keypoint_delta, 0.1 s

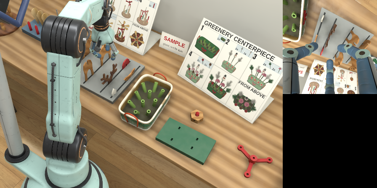R -148 940 988, 2 100 6, -78 -3 63, 48, tips 0 -39 147, 25 14 147, -24 14 147. Base. Camera 1161, 0 78 63, 100 0 0

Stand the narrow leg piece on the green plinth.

R457513527488500500504502479t500512500i496498500m504498500
